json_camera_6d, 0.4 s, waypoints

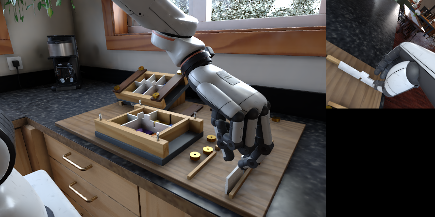R 155 97 453, 7 95 30, 74 15 -65, 14, tips 21 49 177, 34 84 178, 9 84 179, -14 57 94, -31 56 84. Base. Camera 334, -3 -94 -33
{"arm": {"position": [0.155, 0.097, 0.453], "rotation": [0.664, -0.269, 0.698, 0.744, 0.145, -0.652], "gripper": 0.014, "thumb": [0.021, 0.049, 0.177], "index": [0.034, 0.084, 0.178], "middle": [0.009, 0.084, 0.179], "ring": [-0.014, 0.057, 0.094], "little": [-0.031, 0.056, 0.084]}, "base": [0.000, 0.000, 0.000]}

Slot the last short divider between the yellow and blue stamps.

{"arm": {"position": [0.157, 0.128, 0.465], "rotation": [0.664, -0.269, 0.698, 0.744, 0.142, -0.653], "gripper": 0.014, "thumb": [0.021, 0.049, 0.177], "index": [0.033, 0.084, 0.178], "middle": [0.009, 0.084, 0.179], "ring": [-0.014, 0.057, 0.094], "little": [-0.030, 0.056, 0.084]}, "base": [0.000, 0.000, 0.000]}
